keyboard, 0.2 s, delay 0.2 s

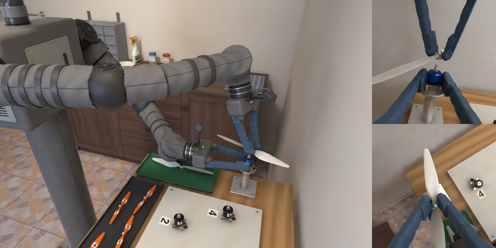R 197 439 593, 26 94 -22, -66 0 -75, 14. L 188 498 598, 95 -2 -32, -32 0 -95, 27. Camera 608, 0 52 86, 100 0 0

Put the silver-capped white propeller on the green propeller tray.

R> r7 x14 L> z33
